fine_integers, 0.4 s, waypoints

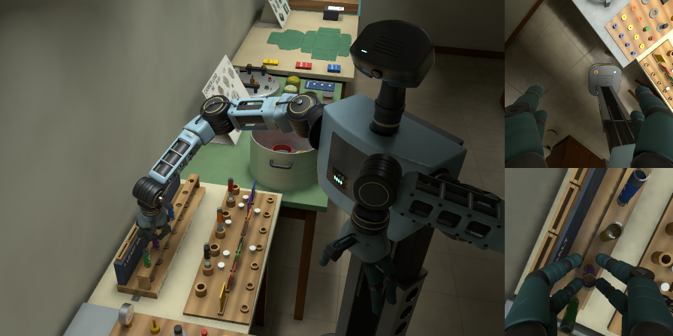R 447 -471 153, -10 -28 -96, -93 37 -1, 15, tips 19 -16 131, 19 16 131, -19 16 131, -19 -16 132. L 350 216 526, 0 0 -100, 0 -100 0, 112, tips 19 66 131, 19 -66 131, -19 -66 131, -19 66 131. Base. Camera 853 563 1189, -49 -64 -59, -81 59 2
44655,-47063,15284,16137,-23942,2526,1542,1873,-1560,13115,1857,1602,13139,-1857,1595,13112,-1857,-1560,13169,35012,21618,52580,-31413,-25,27,11170,1857,6611,13104,1857,-6607,13105,-1857,-6607,13105,-1857,6615,13101,0,0,0

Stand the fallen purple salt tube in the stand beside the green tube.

44718,-47008,16282,16147,-23951,2546,3325,1873,-2460,13115,1857,2502,13139,-1857,2544,13050,-1857,-2682,13053,35005,21609,52581,-31418,-24,15,11170,1857,6611,13104,1857,-6607,13105,-1857,-6607,13105,-1857,6615,13101,-10,-6,-2
